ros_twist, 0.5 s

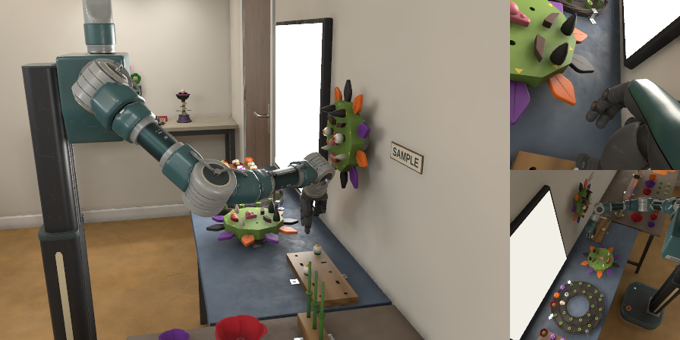R 581 -93 94, -1 0 -100, 26 96 0, 38, tips 15 20 124, 24 73 125, 7 73 125, -9 40 66, -21 39 59. Base. Camera 198 -1295 626, 18 94 -28, 98 -19 -1

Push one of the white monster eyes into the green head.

twist: {linear: {x: 0.036, y: -0.063, z: -0.087}, angular: {x: 0.00, y: -0.01, z: 0.00}}
gripper: {position: 0.038}
thumb: {thumb_x: 0.000, thumb_y: 0.000, thumb_z: 0.000}
index: {index_x: 0.000, index_y: 0.000, index_z: 0.000}
middle: {middle_x: 0.000, middle_y: 0.000, middle_z: 0.000}
ring: {ring_x: 0.000, ring_y: 0.000, ring_z: 0.000}
little: {little_x: 0.000, little_y: 0.000, little_z: 0.000}
cmd_vel: {linear: {x: 0.000, y: 0.000}, angular: {z: 0.000}}
